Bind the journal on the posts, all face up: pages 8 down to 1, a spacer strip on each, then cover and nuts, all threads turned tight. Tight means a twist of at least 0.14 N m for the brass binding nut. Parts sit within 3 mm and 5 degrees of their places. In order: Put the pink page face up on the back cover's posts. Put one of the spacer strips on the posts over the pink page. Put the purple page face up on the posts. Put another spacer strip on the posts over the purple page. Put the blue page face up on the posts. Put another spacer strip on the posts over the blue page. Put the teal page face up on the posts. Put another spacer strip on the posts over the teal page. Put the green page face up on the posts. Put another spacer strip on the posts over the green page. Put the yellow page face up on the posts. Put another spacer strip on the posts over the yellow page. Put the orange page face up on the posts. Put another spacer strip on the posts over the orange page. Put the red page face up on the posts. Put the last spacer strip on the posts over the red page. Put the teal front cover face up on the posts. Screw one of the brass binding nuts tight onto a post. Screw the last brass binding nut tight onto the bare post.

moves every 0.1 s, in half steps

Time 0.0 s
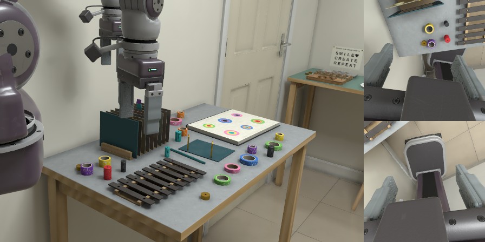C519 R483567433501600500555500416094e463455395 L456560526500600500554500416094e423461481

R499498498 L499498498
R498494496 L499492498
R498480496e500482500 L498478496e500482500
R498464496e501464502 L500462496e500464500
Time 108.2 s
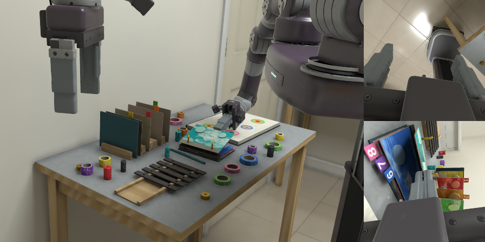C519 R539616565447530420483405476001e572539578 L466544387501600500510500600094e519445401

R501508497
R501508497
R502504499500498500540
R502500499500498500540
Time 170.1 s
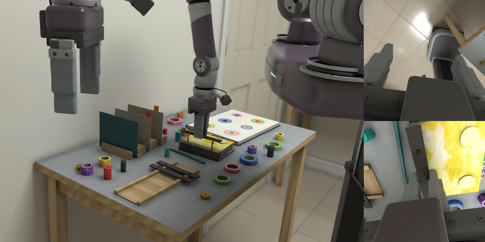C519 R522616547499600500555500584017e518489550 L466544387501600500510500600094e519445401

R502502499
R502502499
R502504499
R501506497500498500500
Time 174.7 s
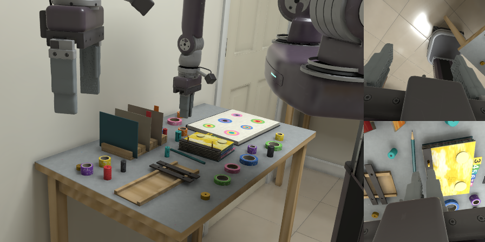C519 R507599553499600501552500585011e519475546 L466544386501600500510500600094e519445401

R404438545
R398456546498502501500
R398472546496502502500
R410492540495500504500
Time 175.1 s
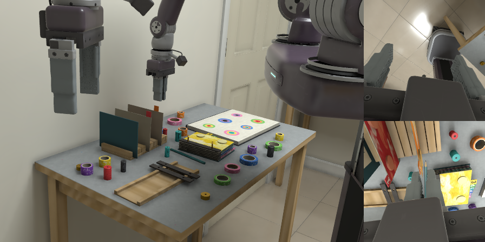C519 R485591563499600499553502585011e517473545 L465544387501600500510500600094e519445401

R427506532
R452510520499500503500
R476512509
R493508503
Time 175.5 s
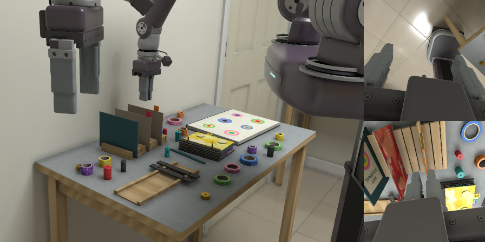C519 R476593567498600497553503585011e514480547 L465544387501600500510500600094e519445401

hold
R502498499
hold
hold
hold
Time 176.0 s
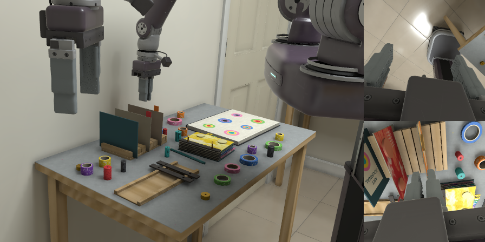C519 R476593567498600498553503585011e514481547 L466544387501600500510500600094e519445401

R503506501
R503514501
R501522502
R500528500
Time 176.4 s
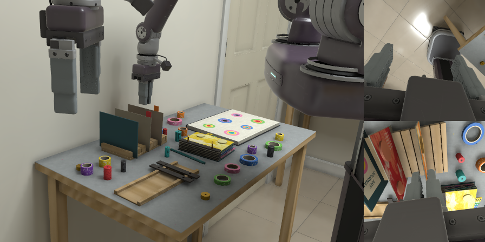C519 R475597567498600498553503585011e513484547 L466544387501600500510500600094e519445401

R502532499500502500500
R502532499
R501528497500500500500
R500522496502498499500
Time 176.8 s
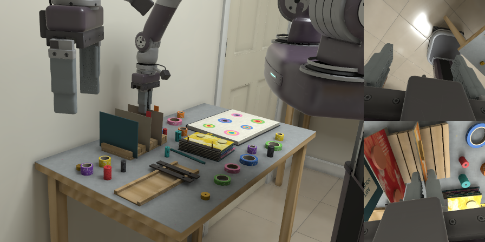C519 R475604567498600497553503585011e512490548 L466544387501600500510500600094e519445401

R500514496504500498500
R500506496505500497500
hold
R502498499
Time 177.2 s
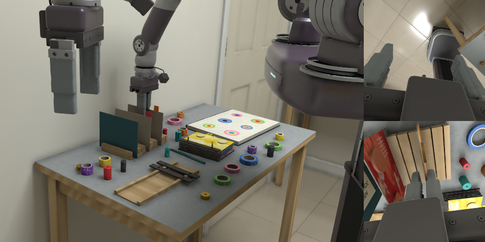C519 R475606566500600500553500585011e510492546 L466544387501600500510500600094e519445401

hold
R502498499500500500489
hold
hold
hold
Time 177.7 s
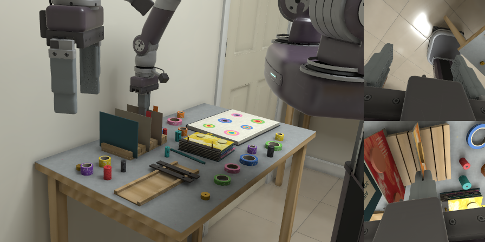C519 R475606566500600500553500585001e510492546 L466544387501600500510500600094e519445401

R502494499
R502488499
R502480499
R502474499
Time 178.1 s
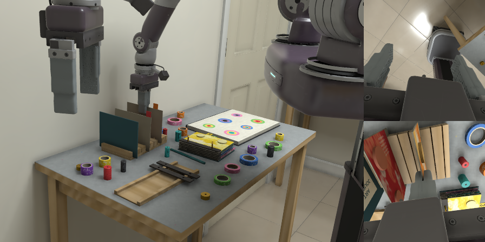C519 R475603566500600500553500585001e511490546 L466544387501600500510500600094e519445401

R504474498
R502478499
R502486499
hold
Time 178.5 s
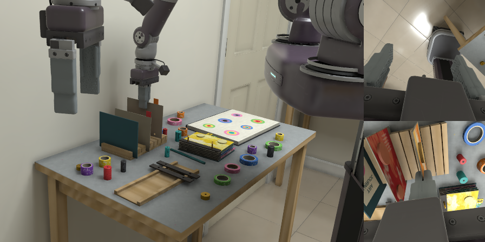C519 R475599566500600500553500585001e511486546 L466544387501600500510500600094e519445401

R503496501
hold
R502498499
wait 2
R501498497
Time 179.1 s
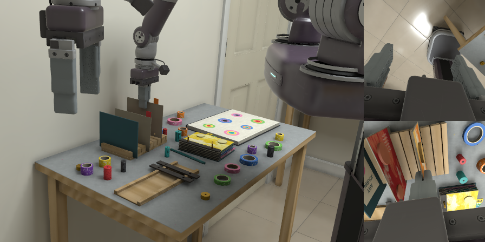C519 R475599566500600500553500585001e512486546 L466544387501600500510500600094e519445401

hold
hold
hold
R511490499501496502500
R522482499503492505500
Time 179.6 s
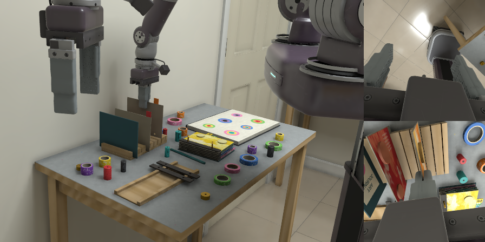C519 R475599566499600500552500585001e512485546 L465544387501600500510500600094e519445401

R539474499506488508500
R555470499508486512500
R567468502510484513500
R574468507513482514500
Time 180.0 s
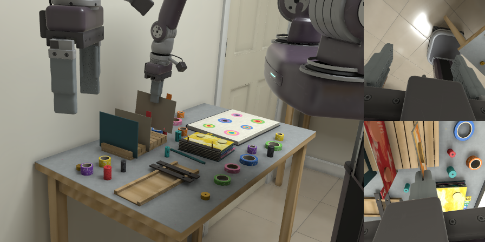C519 R486593566490599506543499590001e518474546 L466544387501600500510500600094e519445401

R577472508514480511500
R580478511515478508500
R572486508512476507500
R562490504508474507500
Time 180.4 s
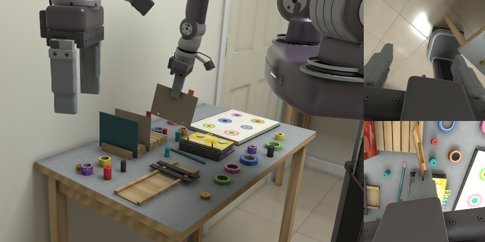C519 R502588568480597514528492596001e528465549 L466544387501600500510500600094e519445401

R554494501505470506500
R547496498504466509500
R543498493502464514500
R540500492504462518500
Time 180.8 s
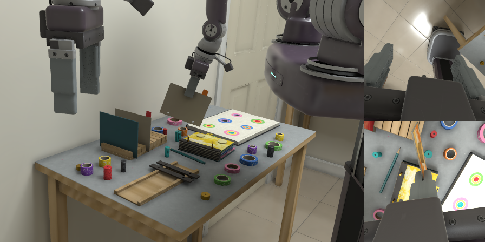C519 R513588568470595511504490599001e536464556 L466544387501600500510500600094e519445401

R533500495506460522500
R523498498506460528500
R512498503508462532500
R503496507513462536500
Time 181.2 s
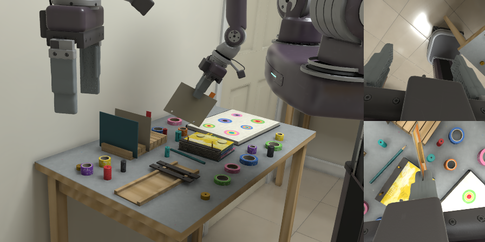C519 R518588568449586504477482596001e547469566 L466544387501600500510500600094e519445401

R499492512516462539500
R493488514520462542500
R491488513520460543500
R492490511523460544500
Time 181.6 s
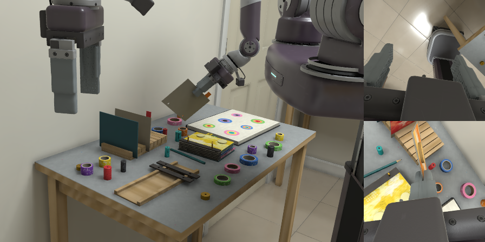C519 R516586570426567495458460581001e559479575 L466544387501600500510500600094e519445401

R494492507525460544500
R497496504527458543500
R501500497528456540500
R507506492528454540500
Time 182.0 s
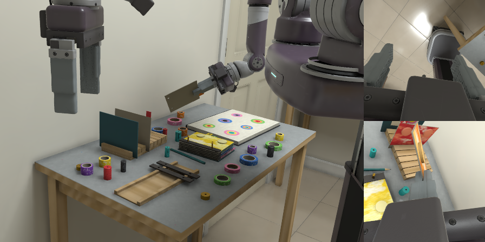C519 R515585571412543479453431556001e567492581 L466544387501600500510500600094e519445401

R514514487527454538500
R520522482526452536500
R527530478525450535500
R534538478524450533500
